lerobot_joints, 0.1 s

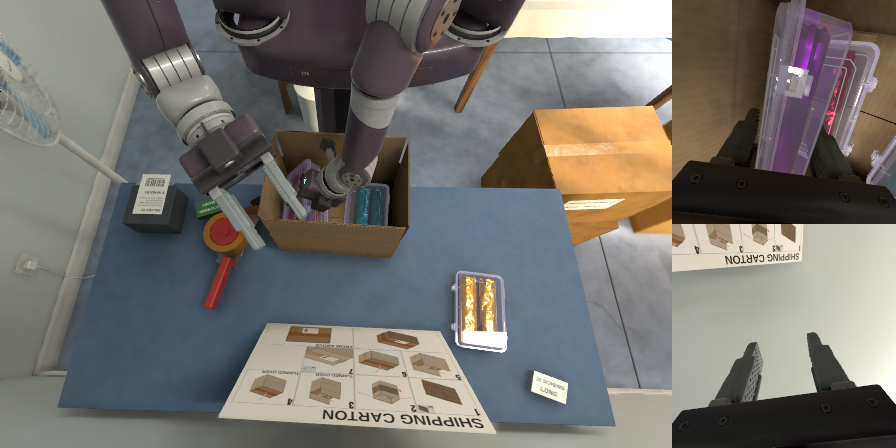R joints 11 4 37 127 -53 -65 19, 458 -103 468, 76 59 -29, -57 81 14, 52. L joints -40 31 84 55 114 28 -73, 278 -124 123, -2 -55 -83, 3 83 -55, 54. Torso joints 911. Base. Camera 586 -22 825, -34 -3 -94, -3 100 -2
{"right_j1.pos": 10.9, "right_j2.pos": 3.7, "right_j3.pos": 37.1, "right_j4.pos": 126.6, "right_j5.pos": -52.5, "right_j6.pos": -65.1, "right_j7.pos": 19.0, "right_grip.pos": 55, "left_j1.pos": -40.5, "left_j2.pos": 31.5, "left_j3.pos": 84.0, "left_j4.pos": 54.7, "left_j5.pos": 114.2, "left_j6.pos": 28.4, "left_j7.pos": -73.4, "left_grip.pos": 57, "t1.pos": 911.3, "forward.pos": 0.0, "left.pos": 0.0, "turn_left.pos": 0.0}

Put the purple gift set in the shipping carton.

{"right_j1.pos": 10.9, "right_j2.pos": 3.7, "right_j3.pos": 37.1, "right_j4.pos": 126.5, "right_j5.pos": -52.5, "right_j6.pos": -65.1, "right_j7.pos": 19.0, "right_grip.pos": 55, "left_j1.pos": -39.9, "left_j2.pos": 28.1, "left_j3.pos": 84.5, "left_j4.pos": 57.3, "left_j5.pos": 113.5, "left_j6.pos": 28.4, "left_j7.pos": -73.2, "left_grip.pos": 97, "t1.pos": 911.2, "forward.pos": 0.0, "left.pos": -0.1, "turn_left.pos": 0.0}
